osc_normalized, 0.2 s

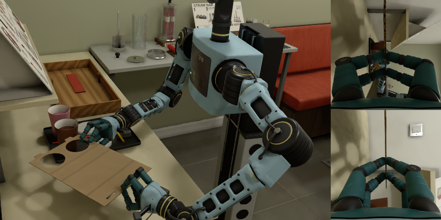R 522 86 118, 76 65 0, 2 -2 100, 0, tips 19 -5 130, 19 6 130, -19 6 130, -19 -5 130. L 434 333 123, 65 -76 2, 0 2 100, 0, tips 19 7 109, 19 -8 109, -19 -8 109, -19 8 109. Base. Camera 544 1107 769, -24 -85 -47, -97 24 5

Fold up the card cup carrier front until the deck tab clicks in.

[0.003, 0.002, 0.033, -0.085, -0.075, -0.014, 1.00, 0.000, 0.000, 0.000, 0.000, 0.000, 0.000, 0.000, 0.000, 0.000, 0.000, 0.000, 0.000, 0.006, -0.002, 0.004, 0.043, 0.034, 0.000, 1.00, 0.000, -0.010, -0.022, 0.000, 0.031, -0.034, 0.000, 0.034, -0.035, 0.000, -0.027, -0.035, 0.000, 0.000, 0.000]
